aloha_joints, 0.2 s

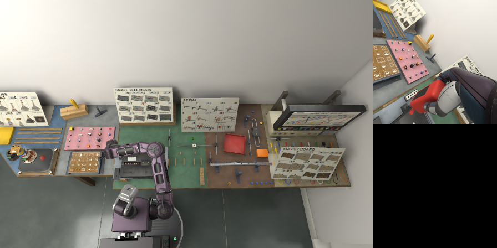R joints 107 -3 -100 95 69 -71 83, 455 187 1038, 0 -1 -100, 93 37 -1, 36, tips 12 16 104, 19 64 105, 3 64 105, -11 64 102, -23 59 92. Torso joints 666. Base. Camera -67 -256 2472, 43 -2 -90, -3 -100 1
[1.868, -0.056, -1.743, 1.656, 1.208, -1.238, 1.454, 0.45, 0.012, 0.016, 0.104, 0.019, 0.064, 0.105, 0.003, 0.064, 0.105, -0.011, 0.064, 0.102, -0.023, 0.059, 0.092, 0.666, 0.000, 0.000, 0.000]

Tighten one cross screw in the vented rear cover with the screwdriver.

[1.861, -0.055, -1.750, 1.660, 1.202, -1.235, 1.459, 0.27, 0.015, 0.050, 0.091, 0.017, 0.044, 0.100, 0.004, 0.052, 0.102, -0.011, 0.060, 0.101, -0.023, 0.059, 0.092, 0.665, 0.000, 0.000, 0.000]
